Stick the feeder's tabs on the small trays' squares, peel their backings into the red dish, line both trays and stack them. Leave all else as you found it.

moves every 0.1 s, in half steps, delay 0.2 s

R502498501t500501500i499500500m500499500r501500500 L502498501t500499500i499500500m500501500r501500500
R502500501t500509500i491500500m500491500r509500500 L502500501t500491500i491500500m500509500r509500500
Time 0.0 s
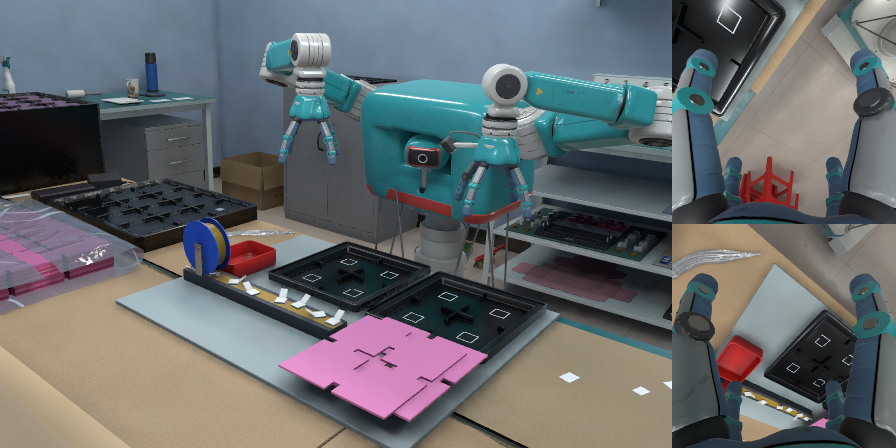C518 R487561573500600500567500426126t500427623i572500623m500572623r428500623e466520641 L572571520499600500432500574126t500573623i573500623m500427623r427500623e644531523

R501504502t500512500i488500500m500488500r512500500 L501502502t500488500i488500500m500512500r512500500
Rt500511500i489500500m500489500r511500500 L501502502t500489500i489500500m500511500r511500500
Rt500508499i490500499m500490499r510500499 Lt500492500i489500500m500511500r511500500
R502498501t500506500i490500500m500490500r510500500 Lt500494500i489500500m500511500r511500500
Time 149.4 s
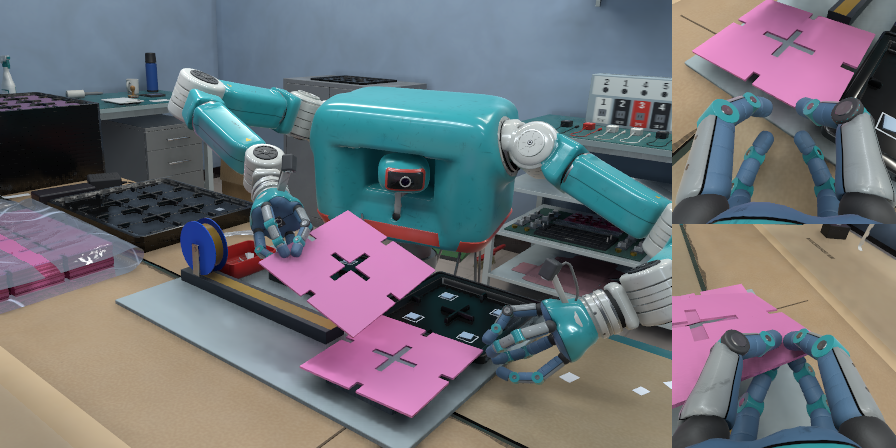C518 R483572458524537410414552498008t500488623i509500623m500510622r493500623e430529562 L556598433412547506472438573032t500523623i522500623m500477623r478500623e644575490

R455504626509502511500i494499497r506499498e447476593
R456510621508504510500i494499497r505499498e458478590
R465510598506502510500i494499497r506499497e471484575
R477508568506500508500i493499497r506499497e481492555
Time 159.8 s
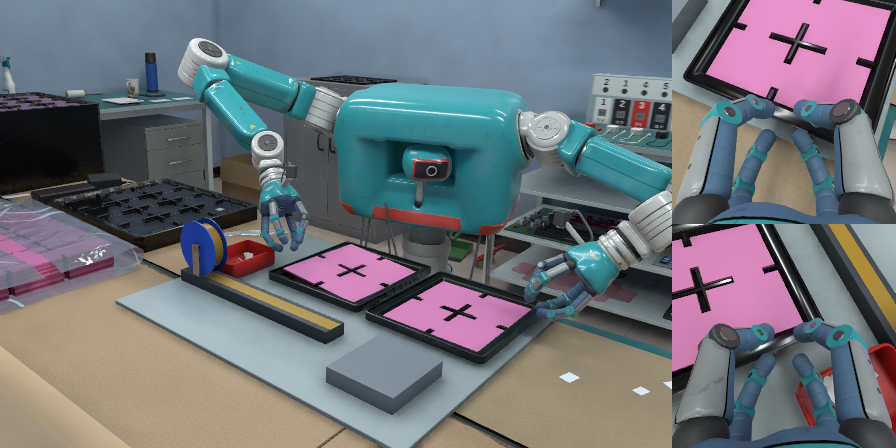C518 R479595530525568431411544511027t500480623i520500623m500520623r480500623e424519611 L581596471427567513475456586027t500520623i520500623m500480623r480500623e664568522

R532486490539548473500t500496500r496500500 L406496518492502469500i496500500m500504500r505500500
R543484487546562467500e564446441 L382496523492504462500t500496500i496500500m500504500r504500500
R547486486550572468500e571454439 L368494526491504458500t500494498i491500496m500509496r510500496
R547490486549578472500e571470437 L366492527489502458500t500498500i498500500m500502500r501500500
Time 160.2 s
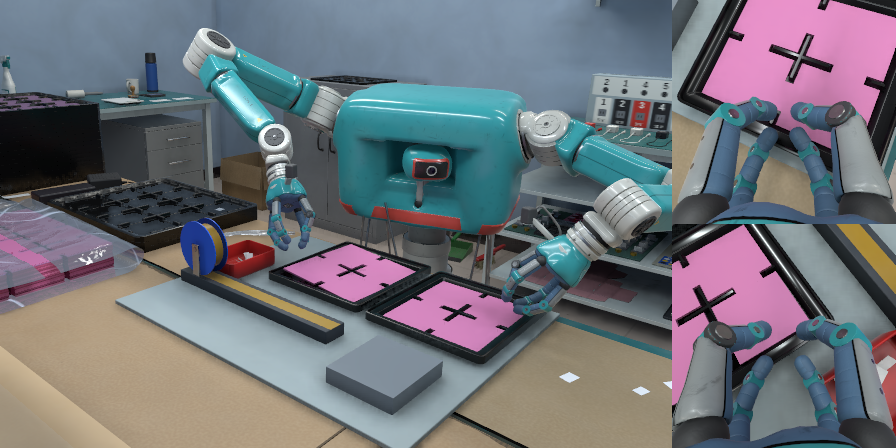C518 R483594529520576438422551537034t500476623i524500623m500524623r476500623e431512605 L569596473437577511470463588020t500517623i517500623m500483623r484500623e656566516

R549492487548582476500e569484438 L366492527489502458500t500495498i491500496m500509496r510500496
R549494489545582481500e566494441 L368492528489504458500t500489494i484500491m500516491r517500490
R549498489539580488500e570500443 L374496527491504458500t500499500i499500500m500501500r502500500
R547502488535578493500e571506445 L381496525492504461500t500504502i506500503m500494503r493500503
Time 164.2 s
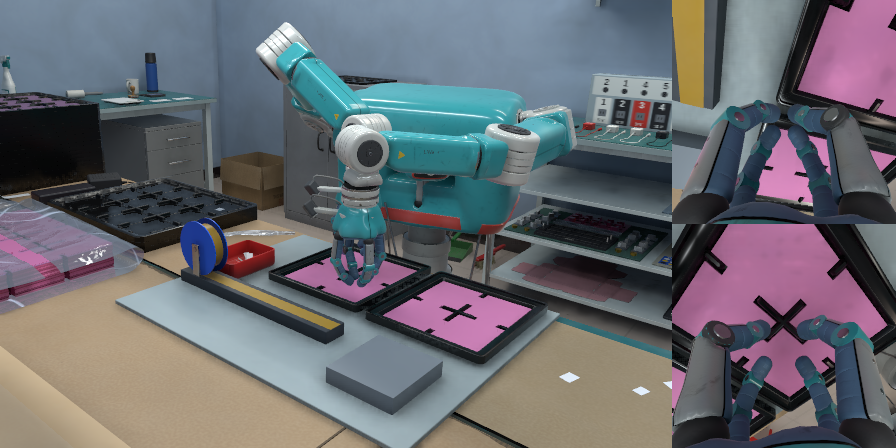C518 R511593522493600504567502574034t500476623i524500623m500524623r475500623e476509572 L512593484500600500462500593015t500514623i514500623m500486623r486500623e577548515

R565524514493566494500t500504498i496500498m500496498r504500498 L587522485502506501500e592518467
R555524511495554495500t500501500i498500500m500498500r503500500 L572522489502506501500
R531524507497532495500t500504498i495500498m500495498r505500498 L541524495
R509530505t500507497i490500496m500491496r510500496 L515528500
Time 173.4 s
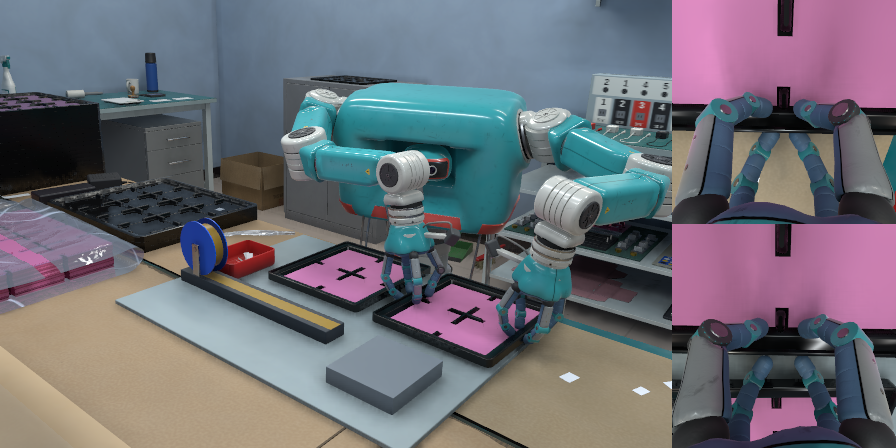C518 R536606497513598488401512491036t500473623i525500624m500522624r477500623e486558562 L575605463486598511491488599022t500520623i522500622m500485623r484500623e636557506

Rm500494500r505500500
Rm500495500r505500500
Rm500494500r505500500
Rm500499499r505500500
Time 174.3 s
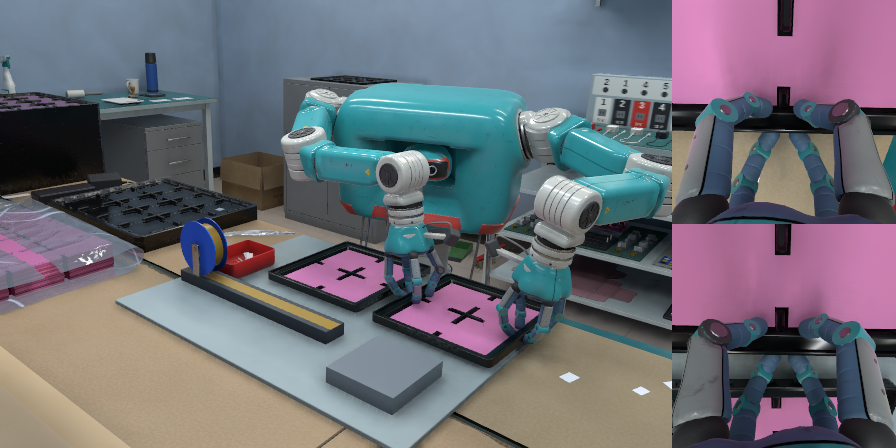C518 R536606497513599489401512491028t500472624i526500623m500514623r487500624e486558562 L575605463486598511491488599022t500520623i522500622m500485623r484500623e636557506

Rt500509497i488500495m500488494r511500494
hold
R500492500i489500496 L502492501
R500484500 L502486501
R501474502 L499474502t500490496i489501496m500512494r515501493
R501470502 L499468502t500492496i492501497m500509495r512501494
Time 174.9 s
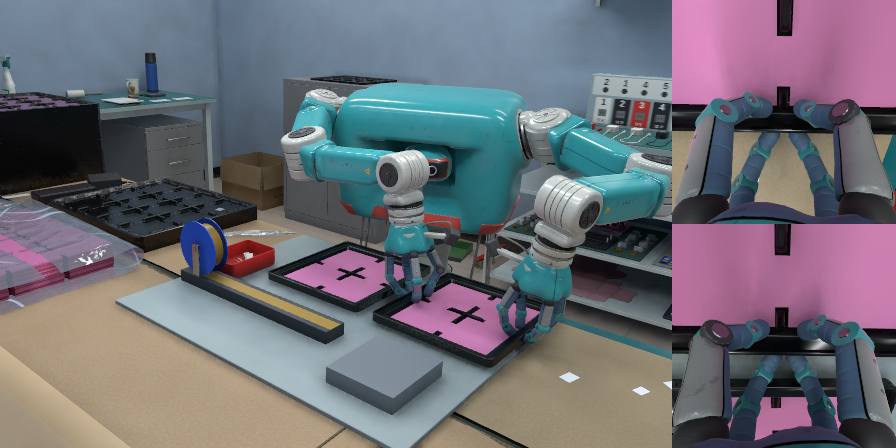C518 R536605497513599489401512491024t500474623i524500622m500512623r488500623e486558562 L575605463487598511491488599022t500520623i522500622m500485623r484500623e636557506

R499478502 L499478502i492501497r512501493
Lt500491496i490501497m500511495r514501493
Lt500492497i492501497m500509496r512501494
Li492501497r512501494
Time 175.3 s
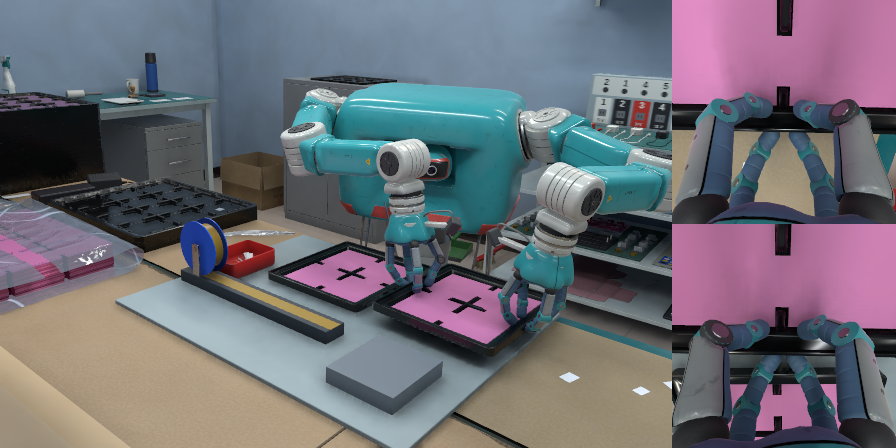C518 R536601497513598489401512491024t500474623i524500623m500512623r488500623e486556561 L575600463486598511491488599021t500520623i522500622m500485622r484500623e636555506

R499494502 L499494502i492501497r512501493
R496480505 L496480505i492501497r513501494
R490464512 L490462512i492501497r513501494e499478498
R478456521e462480502 L480454521i492501497r513501494
R467458530 L469458531i492501497r513501493
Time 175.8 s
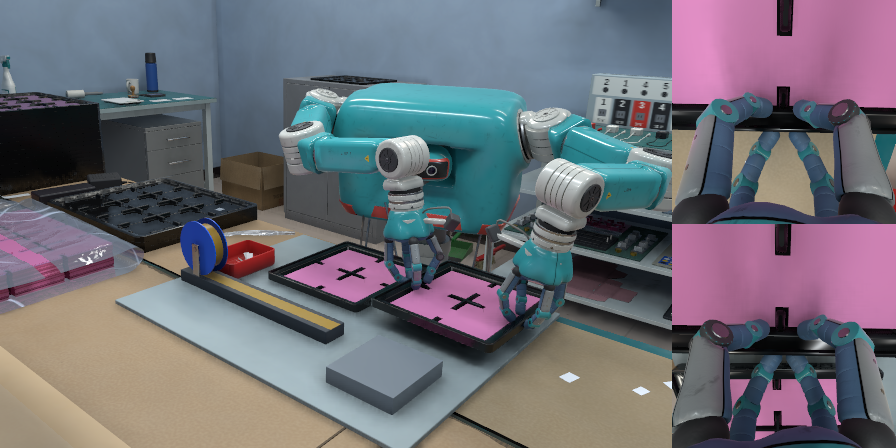C518 R535598498513599489401512491024t500474623i524500623m500512623r488500623e485555561 L574598464486598511491488599021t500520623i522500622m500485623r484500623e636555506

R461474537 L460474539i492501497r513501493
R455490542i488500495m501488494r511500494 L455490544i492501497r513501493
R452496545t500509497i487500495m501488494r512500494 L450496544i492501497r513501493
R449496548t500510496i485500494m501486493r514500492 L447496548i492501497r513501493
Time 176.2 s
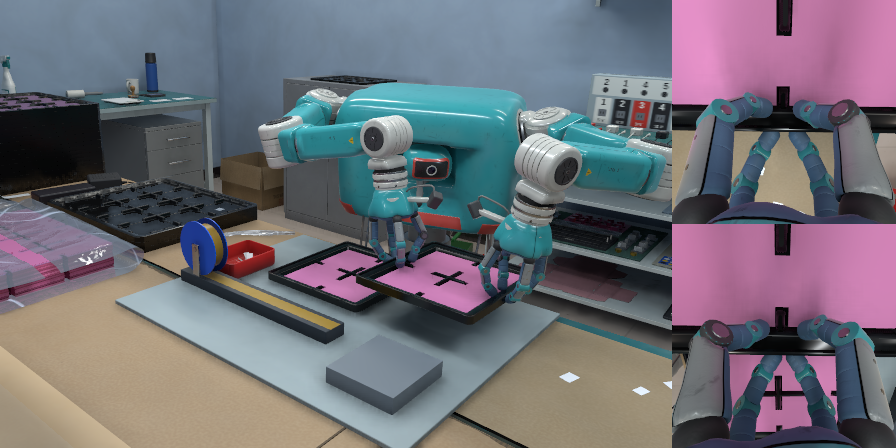C518 R528592504513598488401512491024t500474623i524500623m500512623r488500623e475553563 L567591471486598511491488599021t500520623i522500622m500485623r485500623e634550506

R447498550t500511495i484500493m501484491r515500491 L446498552500498500500i492501497r513501493
R447498550m501484491 L446498552i492501497r513501493
R447496550t500511496m501484492 L446498552t500491496i490502496m500511494r515501491
R446496552502498501500m501485492e438504537 L446496552t500490496i488502496m500512494r516501491
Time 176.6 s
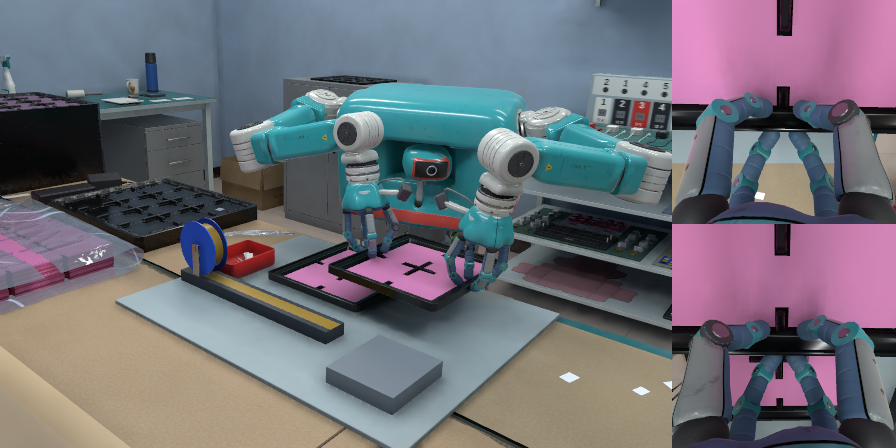C518 R516592515513598488401512491023t500475623i524500622m500512623r488500623e459556568 L555592481487598511491488599021t500520623i522500622m500485623r485500623e629552505

R447496550 L446496552t500489495i487502494m500514492r518501489
R447498548 L447498548t500491496i489502496m500512494r516502491
R452496545 L450498546t500491496i487500494m500514493r514500493
R455496544 L453496543t500490495i486500493m500514492r515500492
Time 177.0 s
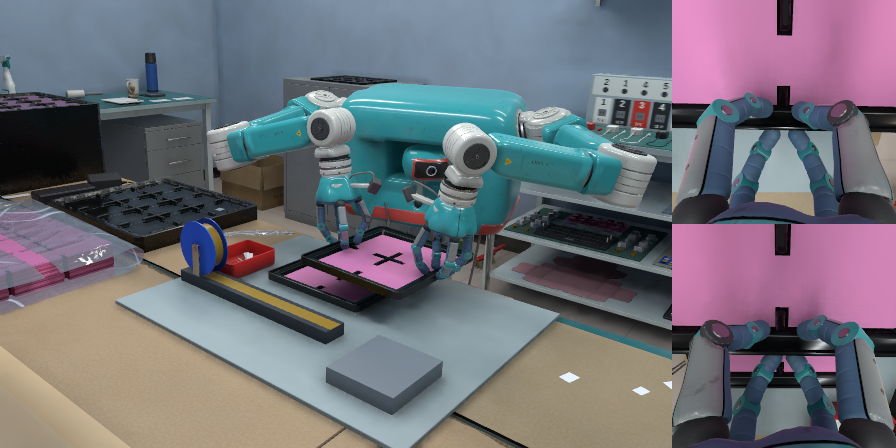C518 R504592525513599489401511490023t500475623i524500622m500512623r489500622e446558576 L543592492487598511491488599019t500518622i522500622m500486622r485500622e621553504

R460496539 L458496538e468492502
R464500534 L463500535i486500494e470494502
R469512529t500509496i485501494m501486493r513501492 L469512531
R477522523t500511496i484501493m501485492r515501491 L477524525
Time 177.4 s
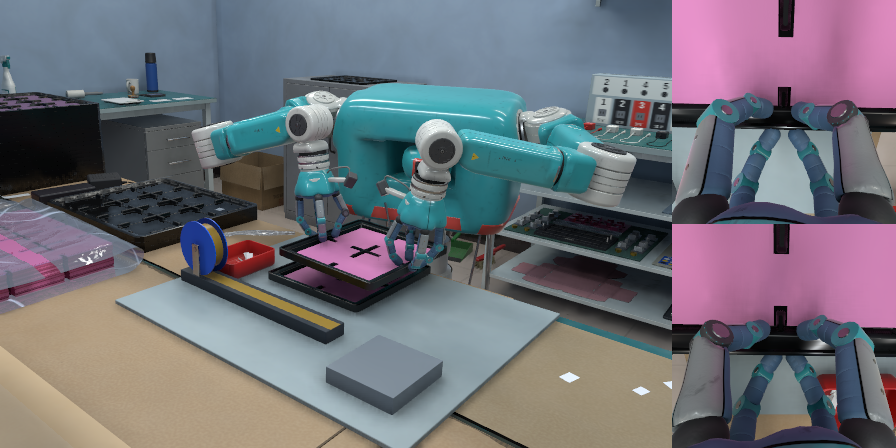C518 R494592534513599489401512490023t500475623i524500622m500512623r489500622e436559585 L533591501486598511491488599018t500518622i522500622m500486622r485500622e612552504

R488518513i484501493m501485492r515501491 L488518513t500492496i489500495m500512493r513500493
Rt500509496i486501494m501487493r513501493 L496504505t500493497i491500496m500510494r511500494
Rt500507498i489501496m501490495r510501495 Lt500494497m500509495r510500495
Ri489501496m501490495r510501495 Lt500493497i490500496m500511494r512500494
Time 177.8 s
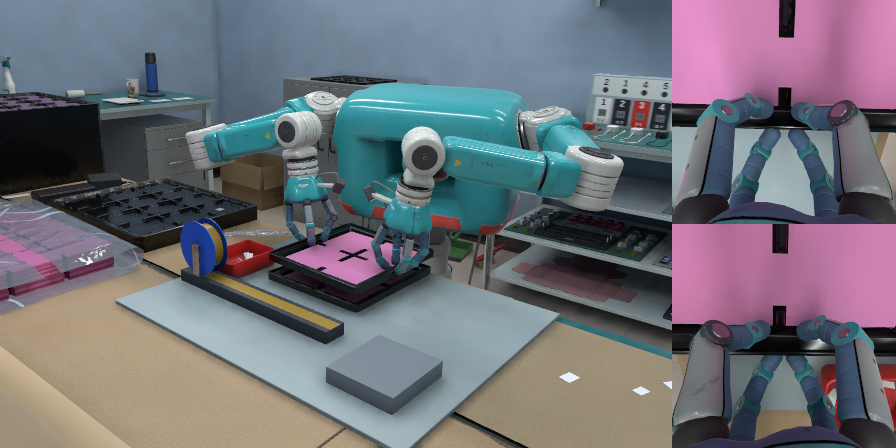C518 R489596538513599489401512490023t500475623i524500622m500512623r489500622e431562591 L529595505487598511490487599018t500518622i521500622m500486622r485500622e608554505

Ri489501496m501489495r510501495 Lt500492496i488500495m500513493r514500493
Rt500507497i489501496m501489495r511501494 Lt500491496i486500494m500514493r515500492
R499504502498500499500i489501496m501489495r511501494 L499504504498498501500
R497518503496498499500i489501496m501489494r511501494 L498516508494496500500
R495524505496496499500t500508497i488501496m501488494r512501494 L497520510m500514492
R497520503t500509497i487501495m501486493r513501493 L498516506498498499500
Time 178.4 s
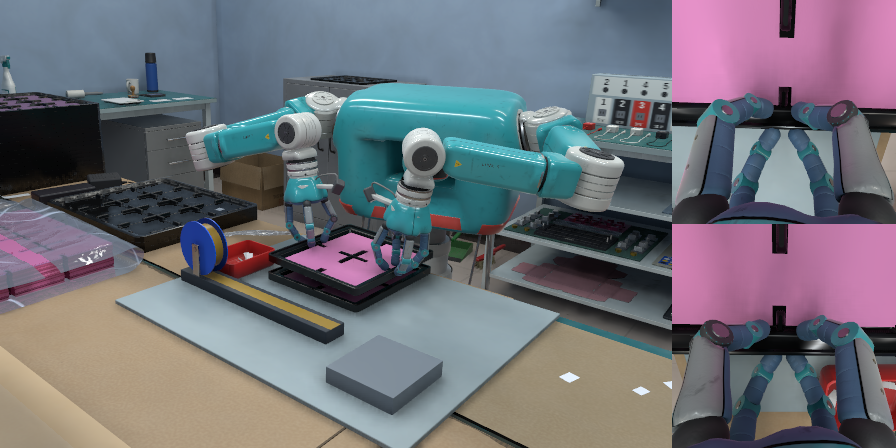C518 R489597538513598488401512490024t500475623i524500622m500512623r488500623e431562591 L529597505486599510490489599018t500518622i521500622m500486622r485500622e608555505

R502514501t500508497i488501496m501488494r511501494 L501512502
R502508501t500507497i489501496m501489494r511501494 L502510501t500494497i491500496m500509495r510500495
R501506502t500508497i488501496m501488494r512501494 L499506502t500493497i490500496m500511494r512500494
R501504502t500507497i489501496m501489494r511501494 L499504502t500492496i488500495m500513493r514500493
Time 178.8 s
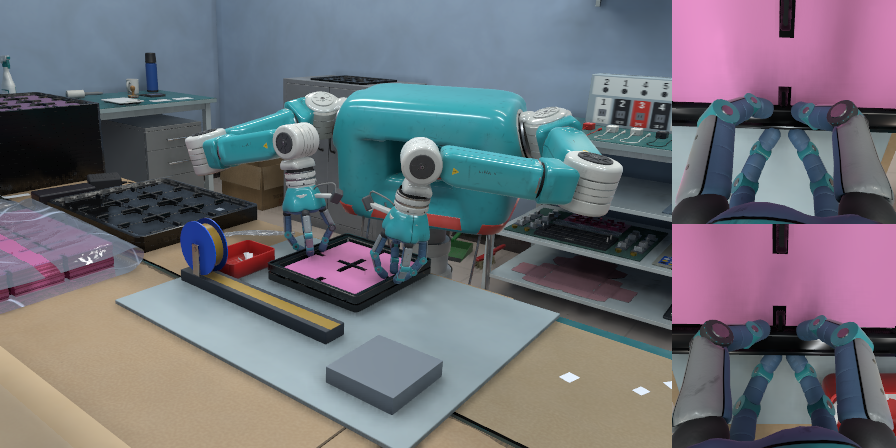C518 R489601538513598487401512488024t500475623i524500622m500512623r488500623e430565593 L529601506486599508489490599018t500518622i521500622m500486622r485500622e608557505

Ri489501495m501489494r511501494 Lt500491496i486500494m500514492r515500492
Rt500508497i488501495m501488494r512501493
Rt500509496i487501494m501487493r513501492
Rt500510496i485502493m501485492r515501491
Rt500511496i484502493m501484492r515502491
Rt500505498i492501497m501492496r508501496 Lt500492496i488500494m500512493r513500493
Rt500499500i500500501m500500501r500500501 Lt500499498i495500497m500502497r503500497
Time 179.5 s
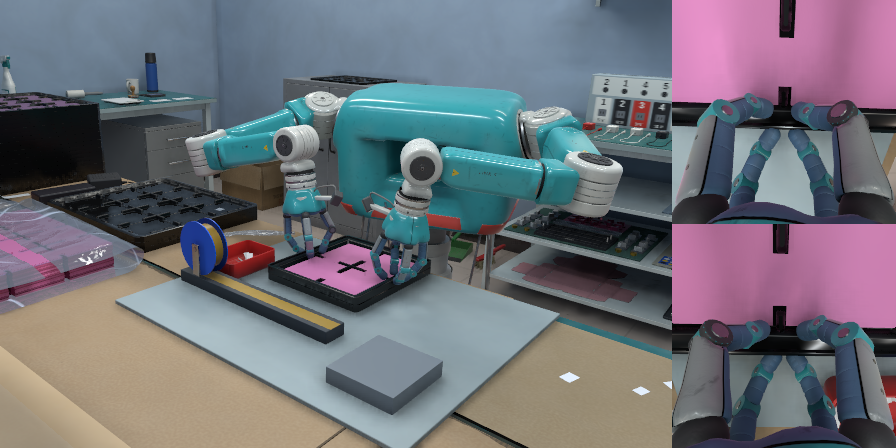C518 R489602538513598487401512488024t500475622i524500622m500512623r488500623e430566594 L529601506486599508489490599018t500518622i521500622m500486622r485500622e608557505

Rt500498500i502500500m500502500r498500500 Lt500506500i502500500m500491500r492500500
Rt500497500i503500500m500503500r497500500 Lt500509501i505500501m500487501r488500501
Rt500496500i504500499m500504499r496500499 Lt500510502i506500502m500486502r487500502
Rt500497500i503500500 Li506500502m500492502r492500502
Rm500503500 Lt500502501i502500501m500497501r497500501
Rt500498500i499500500m500501500 Lt500499500
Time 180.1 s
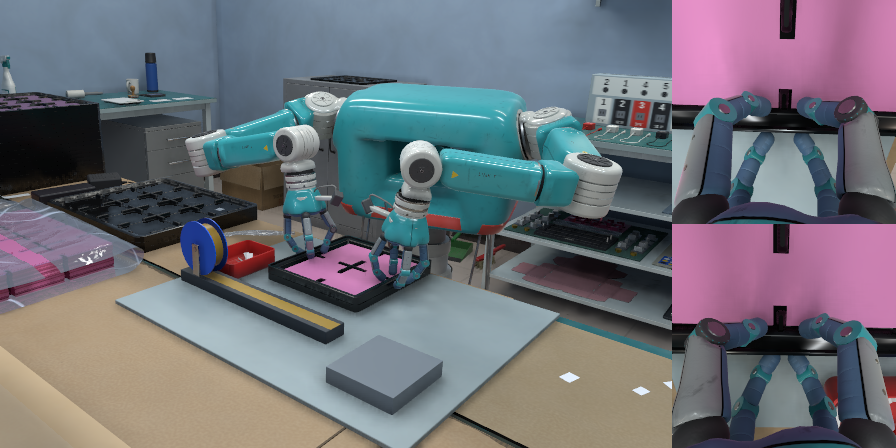C518 R489602538513598487401512488030t500472623i527500622m500515623r486500623e430566593 L529602506486599508489490599036t500525623i525500623m500476622r476500623e608557505

R499492502i497500500 L501492502
R499482502 L501480502
R500464500t500501500m500506500r494500500 L500462500
R500446500t500503500i500500501m500509500r490500500 L500446500r500500499
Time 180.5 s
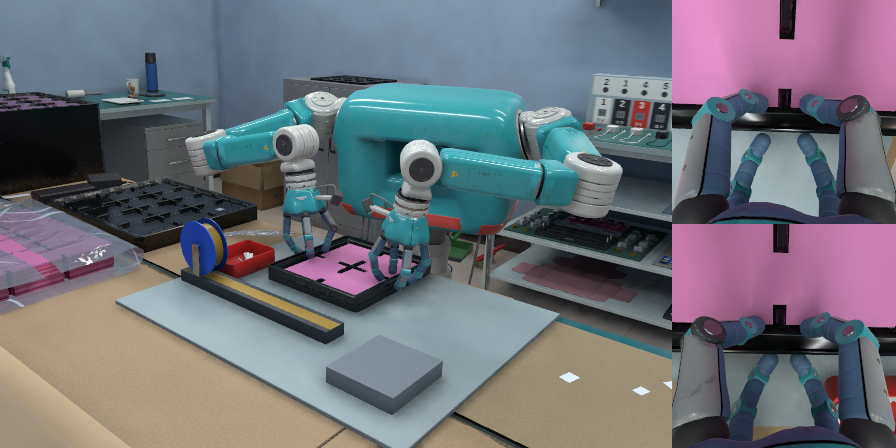C518 R489602538513598487401512488035t500469622i527500622m500517623r483500622e430566593 L529601506486599508489490599040t500527623i527500624m500473623r473500624e608557505

R485428508t500495501i509500501m500517501r482500501 L516428494t500508500i508500499m500492499r492500499
R459410520t500488501i516500501m500521501r479500501 L542410483t500515500i515500500m500485500r485500500
R447408527m500517500 L555410480r486500500
R454424525e474448534 L549424480m500491500
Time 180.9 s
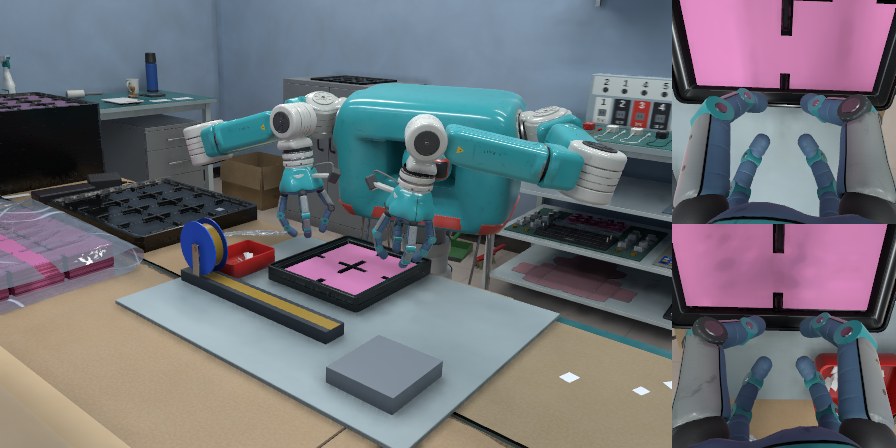C518 R486589539513598487401512488046t500468623i529500623m500528623r472500623e429560593 L531588504486599508488490599047t500530623i530500623m500470623r470500623e608552504

R469450516e483460524 L533450486
R486476506e492478512 L514476495
hold
L499498502
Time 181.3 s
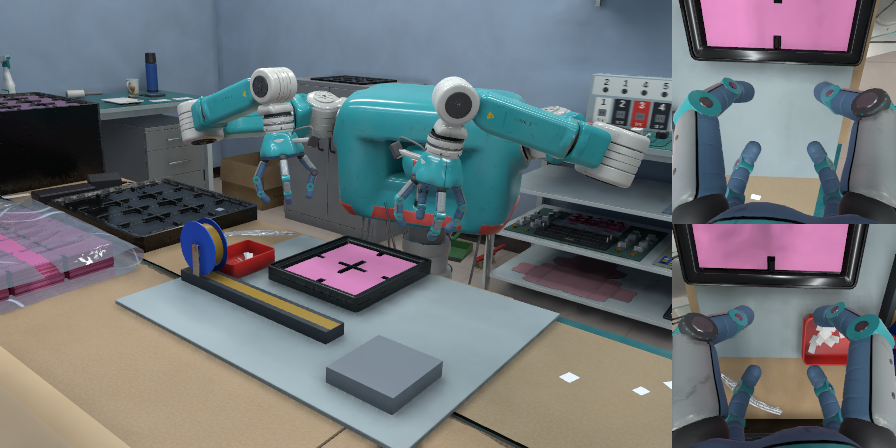C518 R477575544514598487401512488069t500459623i541500623m500541623r459500623e424549599 L540574501486599508488490599069t500541623i541500624m500459623r459500623e616544504

hold
hold
hold
hold
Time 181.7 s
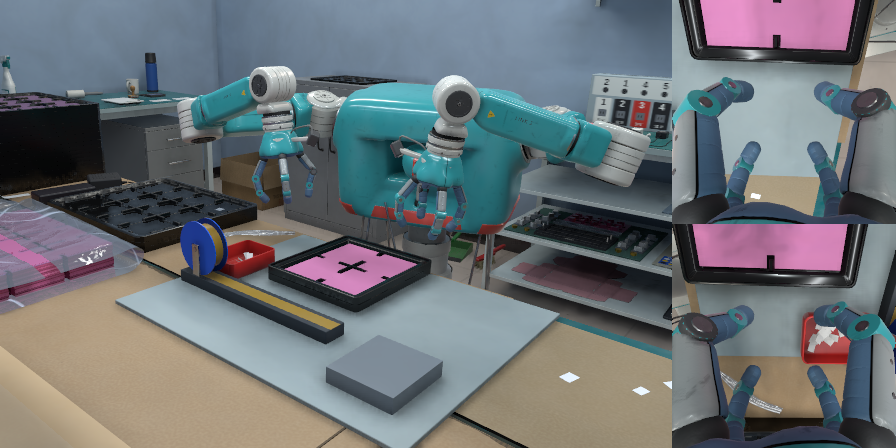C518 R477575543513598487401512488070t500458623i541500623m500542623r459500623e424548600 L540574501486599508489490599069t500541623i542500624m500459623r458500623e616544504

hold
hold
hold
hold
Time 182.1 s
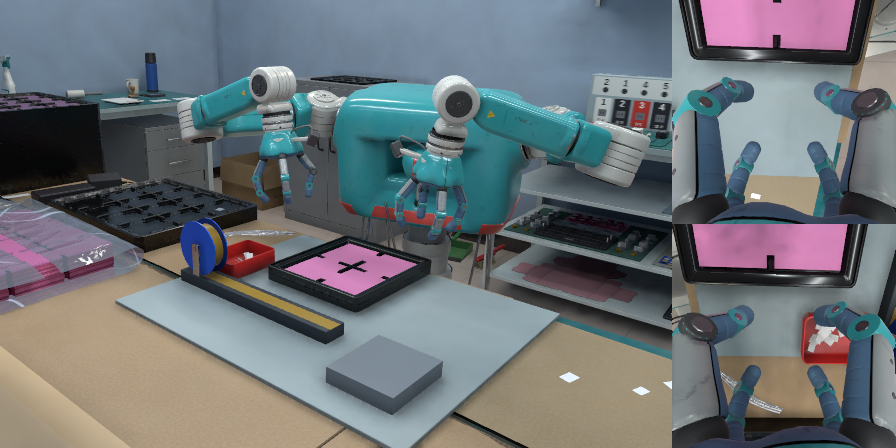C518 R477575543513598487401512488070t500458623i541500623m500542623r459500623e424548600 L540574501486599508489490599069t500541623i542500624m500459623r458500623e616544504

hold
hold
hold
hold
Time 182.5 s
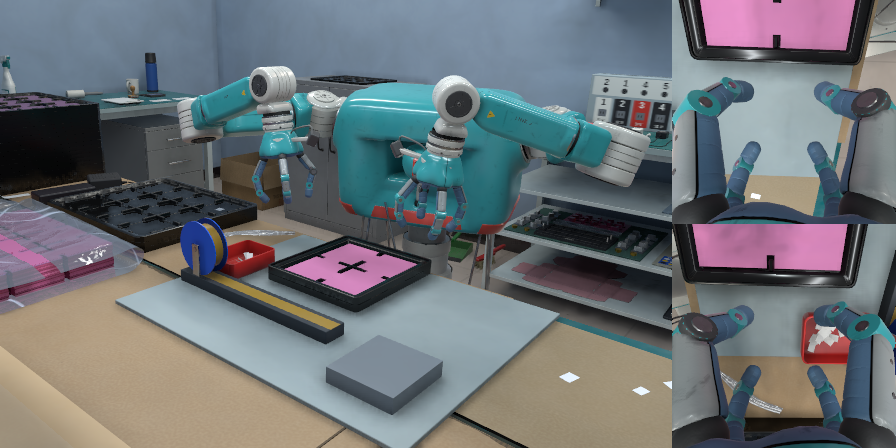C518 R477575543513598487401512488070t500458623i541500623m500542623r459500623e424548600 L540574501486599508489490599069t500541623i542500624m500459623r458500623e616544504

done
